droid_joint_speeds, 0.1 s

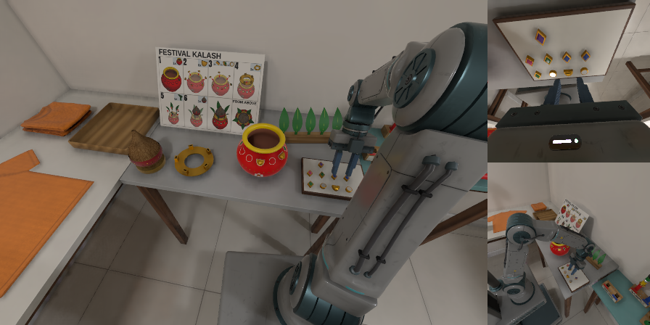R joints 22 15 5 112 -6 78 -8, 384 -122 78, -42 4 -91, -10 -99 0, 31. Torso joints 311. Base. Camera 0 155 557, 64 4 -77, 6 -100 0

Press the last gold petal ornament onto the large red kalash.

[0.01, 0.04, -0.02, 0.35, -0.02, -0.39, 0.02, 0.71, 0.001, 0.000, 0.000, 0.00]
